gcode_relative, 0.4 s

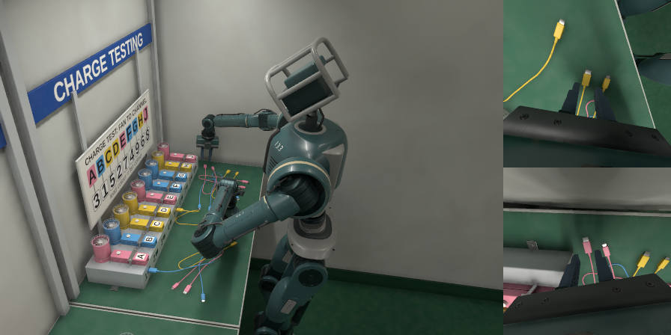R 493 -537 59, 9 2 -100, -96 -26 -9, 28. L 290 -22 57, 0 -1 -100, -75 66 0, 28. Base. Camera 116 1105 1068, 7 -84 -53, -99 -12 6

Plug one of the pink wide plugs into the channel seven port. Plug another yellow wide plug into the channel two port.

T1 G91 G1 X0.7 Y0.7 Z-10.9 A0.0 B0.0 C0.0 S23.8
T2 G91 G1 X1.1 Y-0.7 Z-12.0
